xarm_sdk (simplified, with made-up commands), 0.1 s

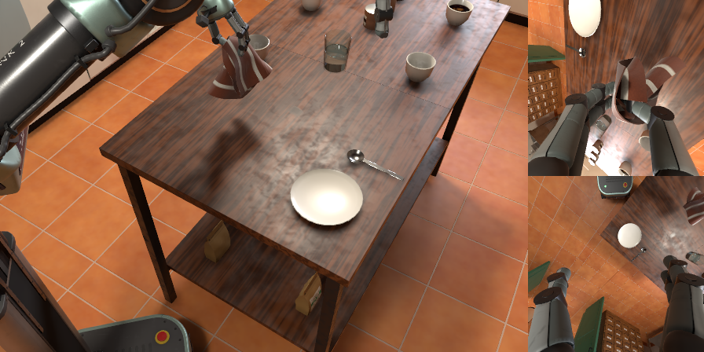R 623 -14 592, 0 0 -100, 0 100 0, 126, tips 0 -75 146, 12 74 147, -12 74 147. L 503 394 251, 41 -25 -88, -74 46 -48, 1, tips 0 12 146, 12 -5 148, -12 -6 148. Camera 357 -608 951, 13 64 -76, 98 -21 -1
right.set_servo_cartesian([623.1, -13.7, 592.0, -179.9, -0.1, -180.0])
right.set_gripper_position(850)
right.move_thumb(0.0, -74.9, 145.6)
right.move_index(11.5, 73.6, 146.7)
right.move_middle(-11.5, 73.6, 146.7)
left.set_servo_cartesian([503.3, 394.3, 251.0, -151.2, 0.0, -122.0])
left.set_gripper_position(4)
left.move_thumb(0.0, 12.2, 146.5)
left.move_index(11.5, -5.4, 147.7)
left.move_middle(-11.5, -5.7, 148.2)

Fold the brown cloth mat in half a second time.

right.set_servo_cartesian([622.9, -13.7, 592.0, -179.8, -0.1, -180.0])
left.set_servo_cartesian([512.4, 437.1, 266.4, -152.6, 0.0, -124.1])
left.set_gripper_position(0)
left.move_thumb(0.0, -7.6, 137.4)
left.move_index(11.5, 9.9, 140.6)
left.move_middle(-11.5, 10.9, 140.0)
